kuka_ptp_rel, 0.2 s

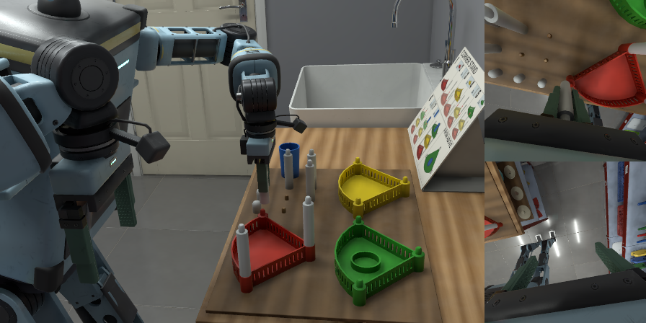R joints 113 89 -70 138 -70 107 -128, 268 -374 327, 0 0 -100, 0 -100 0, 110. L joints 93 51 -94 126 -105 84 -104, 359 205 115, 0 0 -100, 0 -100 0, 21. Torso joints 479. Base. Camera 551 -901 676, -19 89 -41, 98 18 -7

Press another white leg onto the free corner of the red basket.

L: PTP_REL {A1 -0.11, A2 -1.81, A3 0.14, A4 0.38, A5 -0.16, A6 0.58, A7 2.12}
L: GRIP(0.0)
